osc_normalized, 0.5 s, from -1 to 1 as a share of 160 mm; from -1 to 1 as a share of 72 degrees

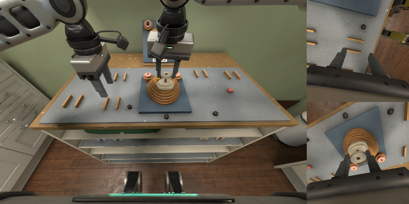R 417 -44 146, 15 -2 -99, 15 99 0, 41. L 380 160 119, 0 0 -100, -100 1 0, 58. Base. Head 0 50. Camera 117 0 352, 64 0 -77, 0 -100 0

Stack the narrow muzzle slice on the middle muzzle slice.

[0.008, -0.006, -0.027, -0.002, -0.002, -0.001, 0.98, 0.000, 0.000, 0.000, 0.000, 0.000, 0.000, -0.05, 0.000, 0.000, 0.000, 0.000, 0.000]
